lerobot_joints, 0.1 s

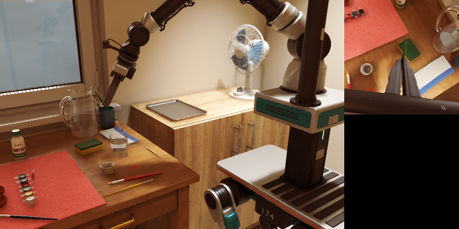R joints -55 45 4 84 -17 25 15, 406 587 966, 30 35 -88, 82 -57 5, 5. Torso joints 234. Camera -649 985 1290, 80 -51 -32, -54 -84 -1
{"j1.pos": -55.4, "j2.pos": 44.8, "j3.pos": 4.4, "j4.pos": 83.5, "j5.pos": -16.6, "j6.pos": 25.0, "j7.pos": 15.3, "grip.pos": 4, "t1.pos": 234.1}

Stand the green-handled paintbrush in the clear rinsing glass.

{"j1.pos": -56.2, "j2.pos": 47.8, "j3.pos": 3.2, "j4.pos": 83.9, "j5.pos": -17.1, "j6.pos": 21.7, "j7.pos": 16.3, "grip.pos": 0, "t1.pos": 234.0}
